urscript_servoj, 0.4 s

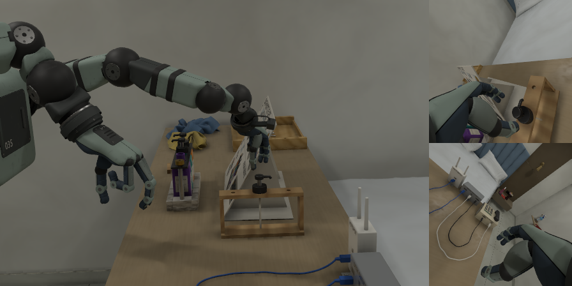R joints 163 61 35 115 68 -1 -34, 472 -363 307, -1 1 -100, 98 -19 -1, 55, tips 12 6 104, 20 73 105, 5 73 106, -8 34 56. L joints 109 -17 0 43 54 -50 40, 653 202 190, -1 0 -100, -33 -94 0, 50, tips 13 -8 105, 20 -71 106, 5 -71 105, -8 -34 55. Torso joints 750. Base. Camera 709 -1155 603, -12 96 -26, 99 11 -5
servoj([2.8364, 1.0733, 0.6097, 2.0101, 1.1842, -0.0231, -0.5988]) # right
rq_move(82) # right
set_thumb([0.012, 0.006, 0.104]) # right
set_index([0.020, 0.073, 0.105]) # right
set_middle([0.005, 0.073, 0.106]) # right
set_ring([-0.008, 0.034, 0.056]) # right
servoj([1.9011, -0.3032, 0.0003, 0.7474, 0.9366, -0.8697, 0.7064]) # left
rq_move(97) # left
set_thumb([0.013, -0.008, 0.105]) # left
set_index([0.020, -0.071, 0.106]) # left
set_middle([0.005, -0.071, 0.105]) # left
set_ring([-0.008, -0.034, 0.055]) # left
set_torso([0.750])
set_base([0.000, 0.000, 0.0000])

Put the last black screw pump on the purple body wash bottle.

rq_move(81) # right
set_thumb([0.012, 0.006, 0.105]) # right
set_middle([0.005, 0.072, 0.106]) # right
servoj([1.8889, -0.3027, 0.0052, 0.7469, 0.9348, -0.8567, 0.7153]) # left
rq_move(96) # left
set_thumb([0.012, -0.008, 0.104]) # left
set_base([0.000, 0.000, -0.0001])
